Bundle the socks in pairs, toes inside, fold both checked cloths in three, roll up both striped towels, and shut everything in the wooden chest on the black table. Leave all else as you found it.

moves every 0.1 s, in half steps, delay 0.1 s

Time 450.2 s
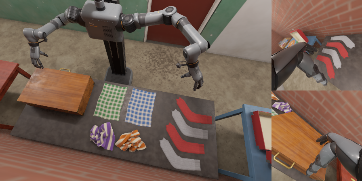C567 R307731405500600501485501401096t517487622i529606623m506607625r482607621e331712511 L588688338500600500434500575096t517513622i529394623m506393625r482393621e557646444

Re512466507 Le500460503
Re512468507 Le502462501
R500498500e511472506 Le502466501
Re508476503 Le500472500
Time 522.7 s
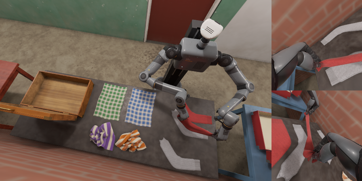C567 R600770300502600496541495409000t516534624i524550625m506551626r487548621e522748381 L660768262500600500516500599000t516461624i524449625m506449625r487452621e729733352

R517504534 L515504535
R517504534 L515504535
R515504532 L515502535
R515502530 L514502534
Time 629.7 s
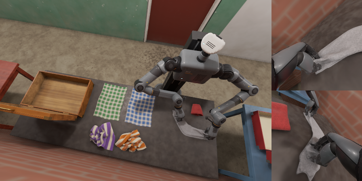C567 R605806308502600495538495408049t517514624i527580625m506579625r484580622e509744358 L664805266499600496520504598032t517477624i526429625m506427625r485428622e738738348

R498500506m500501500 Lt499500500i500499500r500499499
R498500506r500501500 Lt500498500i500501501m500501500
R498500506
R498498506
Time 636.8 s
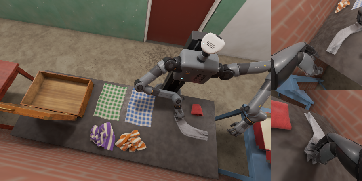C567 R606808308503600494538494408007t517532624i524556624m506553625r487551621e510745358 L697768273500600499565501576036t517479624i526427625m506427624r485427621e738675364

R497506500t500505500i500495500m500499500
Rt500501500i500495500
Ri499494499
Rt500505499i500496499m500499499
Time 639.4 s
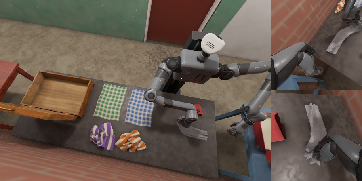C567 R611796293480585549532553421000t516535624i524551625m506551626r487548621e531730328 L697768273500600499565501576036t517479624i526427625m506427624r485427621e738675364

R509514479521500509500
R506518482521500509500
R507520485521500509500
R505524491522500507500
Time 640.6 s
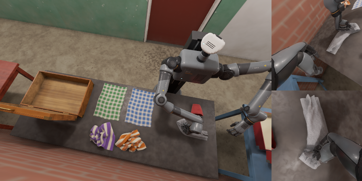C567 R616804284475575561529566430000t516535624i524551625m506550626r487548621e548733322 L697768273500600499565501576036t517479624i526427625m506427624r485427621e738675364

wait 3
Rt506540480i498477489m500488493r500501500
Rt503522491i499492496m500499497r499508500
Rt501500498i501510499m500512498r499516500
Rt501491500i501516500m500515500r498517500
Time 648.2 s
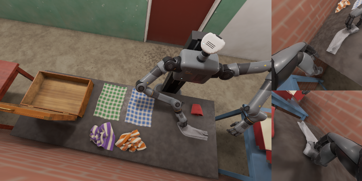C567 R612807292515594469542465416026t517525623i525567624m506568624r486563621e513752361 L697768273500600499565501576036t517479624i526427625m506427624r485427621e738675364

R501506496483500492500t500503500i500496500m500496500r501494499
R499506494488500493500i500496500m500496500r501494500
R501504493t500502500i500496500m500496500
R501504493497502500500t500502501i500496500m500496500r500495500
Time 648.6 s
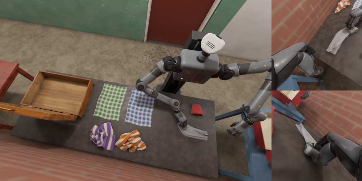C567 R612807291520590461540456420017t517530623i525563625m506563624r487555621e514755365 L697768273500600499565501576036t517479624i526427625m506427624r485427621e738675364

R501504496i500495500m500496500r501494500
Rt500503501i500495500m500495500r501494500
Rt500504500i499495500m500495500
R500504497t500505500i499494500m500495500
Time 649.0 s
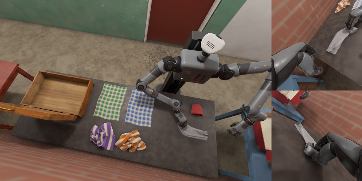C567 R613807290519589460540455420011t517532624i525559625m506559625r487550622e514756365 L697768273500600499565501576036t517479624i526427625m506427624r485427621e738675364

Rt500506500i499493500m500494500
Rt500501500i499492499m500493499
Ri499490498m500493499
Rt500506499i499493498m500497498
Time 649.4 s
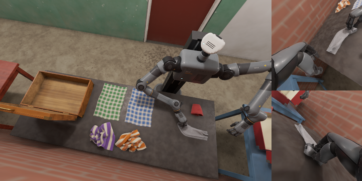C567 R613807290520589459540455420008t516532625i524556626m506556626r487549622e514756365 L697768273500600499565501576036t517479624i526427625m506427624r485427621e738675364

Rt502522493i499486495m500493496
Rt505537484i498478490m500489493
Rt507546476i498472486m500485492
hold
hold
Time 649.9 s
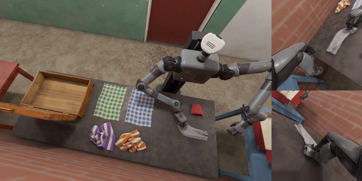C567 R613807290520589459540455420004t516535624i524554626m506556626r487549622e514756365 L697768273500600499565501576036t517479624i526427625m506427624r485427621e738675364

Rt507544476i498471486m500484492
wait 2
Rt508544476
hold
Ri498471485m500483491
R500500497506496502500
R501496498512494504500
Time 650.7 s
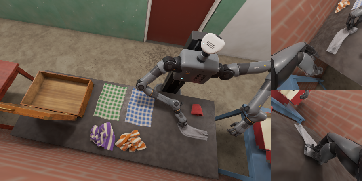C567 R613807290520589460540455420004t516535624i524553626m506556626r487549622e514755364 L697768273500600499565501576036t517479624i526427625m506427624r485427621e738675364

R502492497515492507500
R502488497514490508500
R502488497512490507500
R505488497512492507500
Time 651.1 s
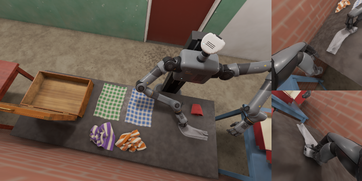C567 R613805289517594470547465419004t516535624i524553626m506556626r487549622e513749357 L697768273500600499565501576036t517479624i526427625m506427624r485427621e738675364

R505488497514492508500
R507486495514492508500
R505488494511492509500
R507488495511490509500
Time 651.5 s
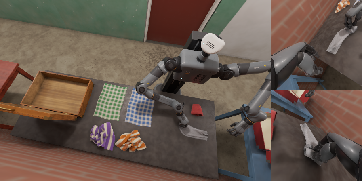C567 R614803288513597480553476419004t516535624i524553626m506556626r487549622e513741350 L697768273500600499565501576036t517479624i526427625m506427624r485427621e738675364

R508488493512490507500
R508488493512492507500e510456462
R509488492511492509500
R509488492511492509500
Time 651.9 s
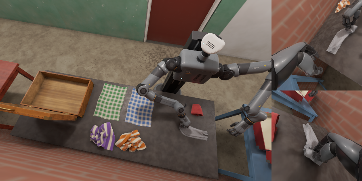C567 R615800287509599488559486421004t516535624i524553626m506556626r487549622e515732342 L697768273500600499565501576036t517479624i526427625m506427624r485427621e738675364

R509490492511492509500
R511490493511490509500
R512490492513490510500
R510492490513492510500
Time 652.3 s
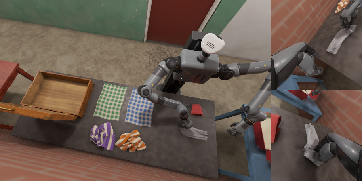C567 R617798285503600497565496424004t516535624i524553626m506556626r487549622e519725335 L697768273500600499565501576036t517479624i526427625m506427624r485427621e738675364

R510492490510492510500
R510492490510492510500
R512494492510490510500
R512494492510492510500
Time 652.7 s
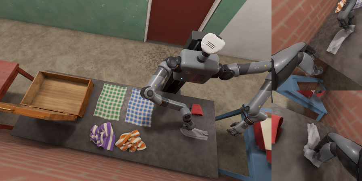C567 R619797283495600505569507428004t516534624i524553626m506556626r487549622e525718329 L697768273500600499565501576036t517479624i526427625m506427624r485427621e738675364

R512494492510492510500
R510496490510492510500e536464475
R513496490510492510500e537468476
R513496490510492510500
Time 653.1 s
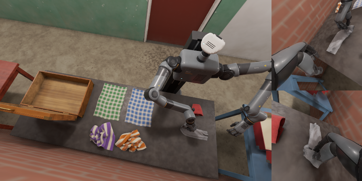C567 R621796281487599511572517433003t516534624i524553626m506556626r487548622e532711324 L697768273500600499565501576036t517479624i526427625m506427624r485427621e738675364

R508498493508494506500
hold
hold
R502500497503496505500
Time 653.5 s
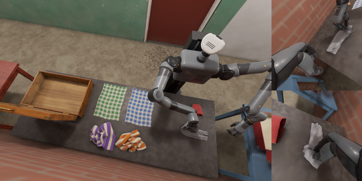C567 R622795280483597515574522436003t516534624i524553626m506555626r487548622e535710322 L697768273500600499565501576036t517479624i526427625m506427624r485427621e738676364

R509500492507492511500
R513500490508492512500
R515500491510492510500i498472486
R512500492510492510500
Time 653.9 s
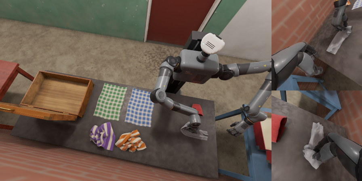C567 R624795279476595519575530441003t516534624i524553626m506555626r487548622e542709319 L697768273500600499565501576036t517479624i526427625m506427624r485427621e738676364

R510500490508492512500m500484492
R510502490508492512500
R511504493507492511500t507545475
R511504493507490511500
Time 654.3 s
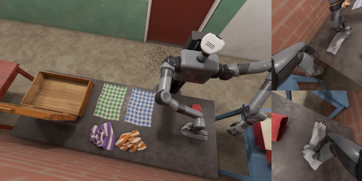C567 R626796277467592523575540448003t516534624i524552625m506555626r487548622e550709317 L697768273500600499565501576036t517479624i526427625m506427624r485427621e738676364

R509504492507490513500e542500492
R508506493507492513500e545502492
R509508495506492512500e539502495
R509508495507492511500
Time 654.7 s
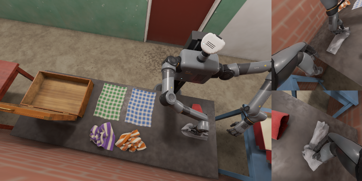C567 R627797276457587526574550455003t516534624i524552625m506555626r487548622e559710316 L697768273500600499565501576036t517479624i526427625m506427624r485427621e738675364

R508506493508492512500
R507508495507492513500
R507510498506490512500
R507510498506490512500
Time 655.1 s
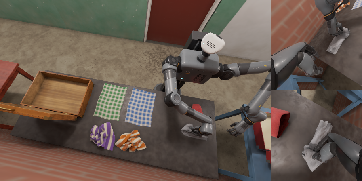C567 R629798274448581527572558462003t516534624i524552625m506555626r487548622e568712315 L697768273500600499565501576036t517479624i526427625m506427624r485427621e738675364

R504510498506492512500
R504512498506492512500
R503512500506492512500
R503512500506492515500
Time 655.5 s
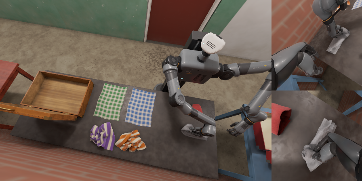C567 R630800274440575527568566469003t516534624i524552625m506555626r487548622e576715316 L697768273500600499565501576036t517479624i526427625m506427624r485427621e738675364

R504512498504490514500
R511510499502488507500
R514506498500488497500
R512506497496492492500
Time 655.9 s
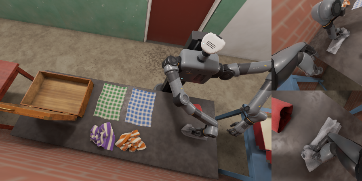C567 R631802273433570524566572476003t516534624i524552625m506555626r487548622e583718318 L697768273500600499565501576036t517479624i526427625m506427624r485427621e738675364

R511506496496498489500
R507504498
R503502500500500497500
hold
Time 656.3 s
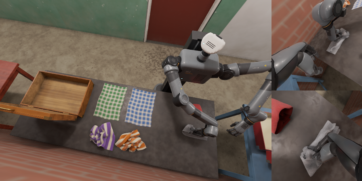C567 R633803273436574522570567476003t516534624i524552625m506555626r487548621e582719318 L697768273500600499565501576036t517479624i526427625m506427624r485427621e738675364

hold
hold
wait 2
R504496498
R511494496
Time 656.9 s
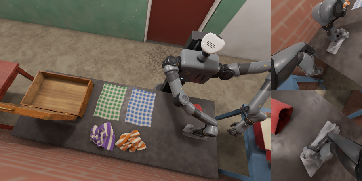C567 R633803272436574521570567476003t516534624i524552625m506555626r487548621e582719318 L697768273500600499565501576036t517479624i526427625m506427624r485427621e738675364

R514498496
R512504497
hold
R501502498
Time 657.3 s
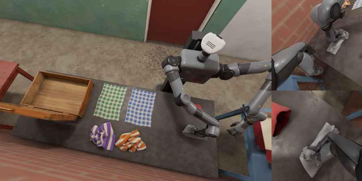C567 R636803272436574522570567476003t516534624i524552625m506555626r487548621e586720319 L697768273500600499565501576036t517479624i526427625m506427624r485427621e738675364

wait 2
Rt507545476
Rt505534484i499483492m500491494r500505500
Rt502510496i500502499m500504498r499513500
Rt501493499i501509498m500512499r498517500
